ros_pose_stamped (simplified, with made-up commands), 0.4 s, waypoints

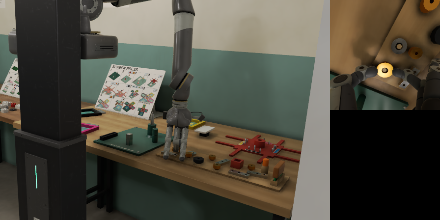R 297 -287 815, 0 0 -100, -92 -38 0, 34, tips 0 -30 158, 30 121 160, 0 28 160, -30 121 160. Base. Camera -830 -872 1267, 84 49 -22, 51 -86 5
pose: {position: {x: 0.2970, y: -0.2874, z: 0.8151}, orientation: {x: -0.831, y: 0.556, z: -0.001, w: 0.001}}
gripper: {position: 0.0345}
thumb: {thumb_x: 0.0000, thumb_y: -0.0298, thumb_z: 0.1580}
index: {index_x: 0.0303, index_y: 0.1210, index_z: 0.1603}
middle: {middle_x: 0.0000, middle_y: 0.0280, middle_z: 0.1598}
ring: {ring_x: -0.0303, ring_y: 0.1211, ring_z: 0.1602}
base: {forward: 0.0000, left: 0.0000, turn_left: 0.000}

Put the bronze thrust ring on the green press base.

pose: {position: {x: 0.2965, y: -0.2876, z: 0.8191}, orientation: {x: -0.831, y: 0.556, z: -0.001, w: 0.001}}
gripper: {position: 0.0180}
thumb: {thumb_x: 0.0000, thumb_y: -0.0277, thumb_z: 0.1565}
index: {index_x: 0.0303, index_y: 0.1181, index_z: 0.1631}
middle: {middle_x: 0.0000, middle_y: 0.0224, middle_z: 0.1582}
ring: {ring_x: -0.0303, ring_y: 0.1182, ring_z: 0.1630}
